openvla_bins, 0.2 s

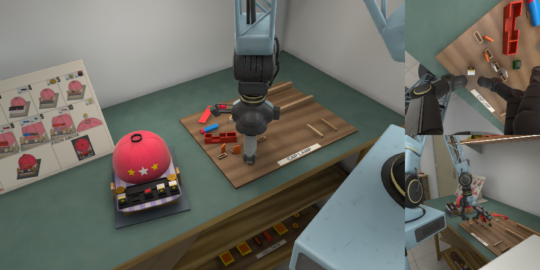R 133 40 865, 9 70 70, 18 -71 68, 20, tips 0 -23 158, 30 124 158, 0 20 160, -30 124 157. Camera 656, -6 -76 -64

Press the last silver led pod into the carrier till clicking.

128 128 128 128 128 128 33 128 128 128 128 128 128 128 128 128 128 128 128
